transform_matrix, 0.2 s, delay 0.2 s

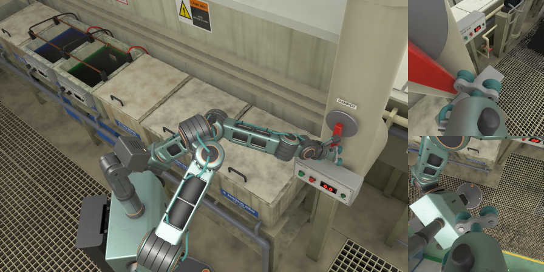R 314 10 1568, 1 19 -98, 96 -27 -4, 40. L 804 146 1305, 79 12 -61, -13 -93 -36, 40. Camera 375 -637 2449, -5 65 -76, 99 -8 -12
right matrix: 0.274 0.962 0.009 0.314 0.944 -0.271 0.186 0.010 0.182 -0.043 -0.982 1.568; gripper: 0.040
left matrix: 0.606 -0.127 0.786 0.804 -0.356 -0.926 0.125 0.146 0.712 -0.355 -0.606 1.305; gripper: 0.040

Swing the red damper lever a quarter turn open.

right matrix: 0.410 0.908 -0.086 0.322 0.906 -0.394 0.158 0.021 0.109 -0.143 -0.984 1.540
left matrix: 0.574 -0.171 0.801 0.784 -0.413 -0.905 0.103 0.140 0.707 -0.390 -0.590 1.288
